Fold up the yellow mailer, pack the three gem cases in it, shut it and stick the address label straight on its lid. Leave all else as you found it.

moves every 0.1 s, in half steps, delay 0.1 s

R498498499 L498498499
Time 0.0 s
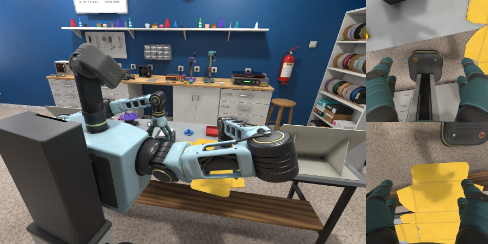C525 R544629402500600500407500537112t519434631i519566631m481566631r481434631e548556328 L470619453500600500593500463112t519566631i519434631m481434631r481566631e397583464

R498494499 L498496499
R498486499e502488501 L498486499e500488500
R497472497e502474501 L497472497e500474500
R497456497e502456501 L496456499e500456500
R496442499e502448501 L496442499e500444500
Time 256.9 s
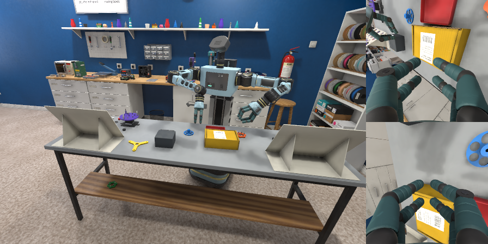C525 R528624522492587451513550586010t519487631i519513631m481513631r481487631e482566607 L596611506429571504571571496020t519518631i519482631m481482631r481518631e685568562

L451534517
L430550523t500494500i500504500m500505500
L423552525500498500500t500494500i500504500m500505500r500495500
L422554527499496502500t500494500i500504500m500505500r500495500
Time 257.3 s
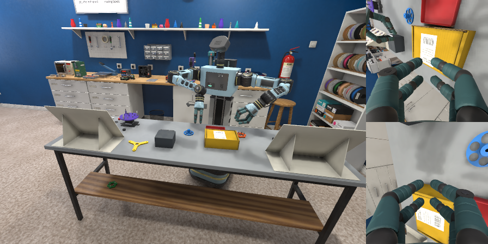C525 R528624522492587451513550586010t519487631i519513631m481513631r481487631e482566607 L589616508429571504571571497011t519512631i519485631m481487631r481513631e682570558

L423552525t500494500i500504500m500505500
L425556527t500495500i500504500m500505500r500495500e462516461
L427558524498498499500t500496500i500504500m500505500r500495500
L431564519498498499500i500504500m500505500r500495500
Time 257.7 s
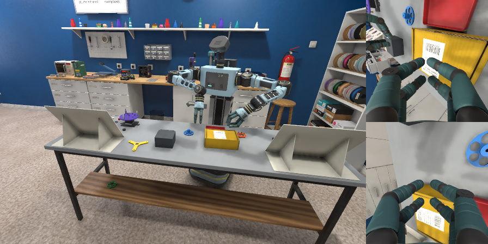C525 R528624522492587451513550586010t519487631i519513631m481513631r481487631e482566607 L576626512429570503570571498000t519506631i519490631m481492631r481508631e676573552

L441568516i500505500
L460560511i500505500
L479544507t500497499i500504499m500505498r500495498
L495528503t500497498i500503498
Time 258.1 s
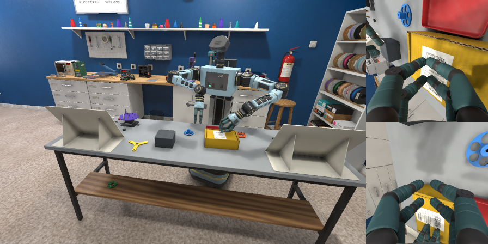C525 R528624522492587451513550586010t519487631i519513631m481513631r481487631e482566607 L567636514429571502571571498000t519505632i519492632m481493632r481507632e670576547

L499518502
Li500503498
L499506502t500496498i500506497m500508496r500496498
R499500502 L499490502t500492497i500512495m500516493r500490496
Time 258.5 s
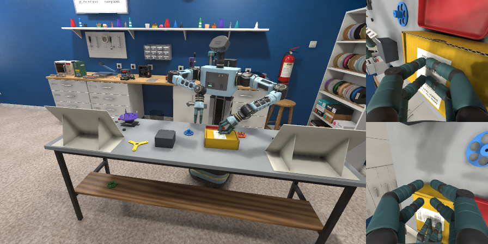C525 R528624522492587451513550586010t519487631i519513631m481513631r481487631e482566607 L567639514429571502571571498000t519504631i519491631m481492633r481503630e670577547

L497476503t500488494i500519490m500523488r500484491
L499472502i500520490m500524488r500483491
Li500519490m500522488r500482490
L500490503i500519490
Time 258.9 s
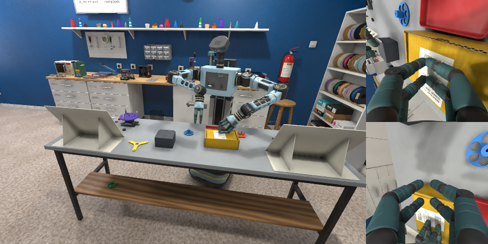C525 R528624522492587451513550586010t519487631i519513631m481513631r481487631e482566607 L566636514429571502571571498000t519503631i519492631m481493632r481504630e671576547

hold
hold
hold
Li500518490m500521488r500483490
R497492507t500487500i500512500m500513500r500487500 L516482503t500493495i500514492m500516490r500488492
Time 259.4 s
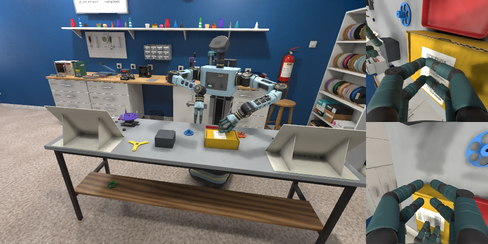C525 R528624522492587451513550586010t519487631i519513631m481513631r481487631e482566607 L567635514429571502571571498000t519503631i519492631m481493632r481504630e671576547

R493478512t500475500i500524500m500525500r500475500 L545452498t500511500i500496498m500497497r500507499
R488466518i500523500m500524500 L575424499t500529501i500475501m500474500r500529501
R485458522 L596410502t500533501i500468501m500470500r500535501
R484456523i500508500 L605412510t500527500i500471501m500470500r500530501
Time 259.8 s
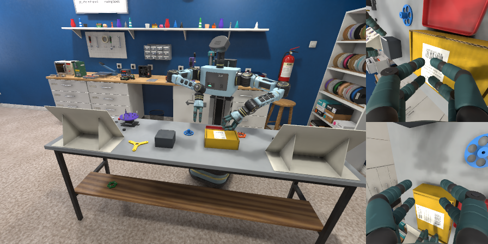C525 R526620524492586450513550585055t519464631i519535631m481535631r481465631e480564609 L576626513429571501571571498033t519526632i519477631m481478632r481523631e678572554

R483456525 L610414514m500483499
R482456522 L613418516i500493500r500507500
R482456522 L613418519t500501500i500498500r500502500
R484458523 L613420519m500499500e549482586
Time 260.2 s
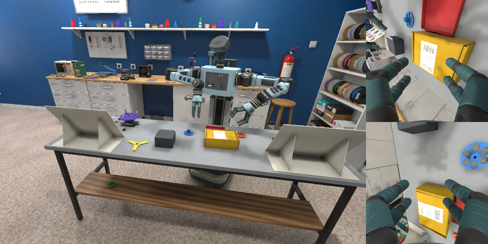C525 R524613527492586450513550585059t519462631i519538631m481538631r481462631e477561612 L595613515429571501571571498062t519539631i519461631m481461631r481539631e689566567

R484456523 L613420519e540490584
R487464520 L594432517
R492476514 L560456512t500499500i500501500m500501500r500499500
R495490506
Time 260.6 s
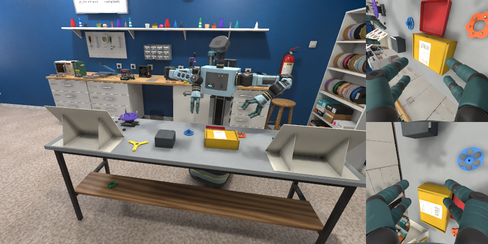C525 R521607531492586450513550585059t519462631i519538631m481538631r481462631e475558615 L611601518429571501571571498062t519539631i519461631m481461631r481539631e694565580

hold
hold
hold
hold
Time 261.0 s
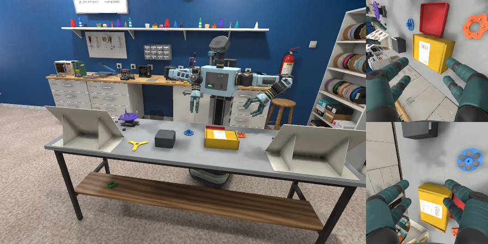C525 R521607530492587451513550586059t519462631i519538631m481538631r481462631e475558615 L611601518429571502571571498061t519538631i519461631m481462631r481539631e694565580

hold
hold
hold
hold
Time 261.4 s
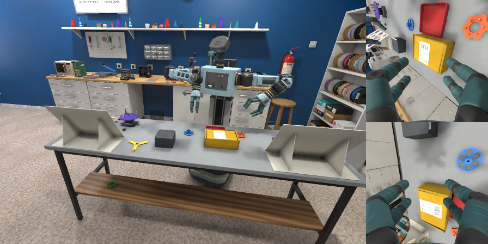C525 R521607530492587451513550586059t519462631i519538631m481538631r481462631e475558615 L611601518429571502571571498061t519538631i519461631m481462631r481538631e694565580

hold
hold
hold
hold
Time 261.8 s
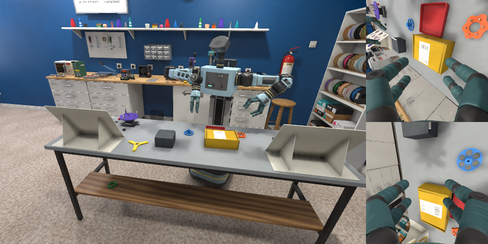C525 R521607530492587451513550586059t519462631i519538631m481538631r481462631e475558615 L611601518429571502571571498061t519538631i519461631m481462631r481538631e694565580

done
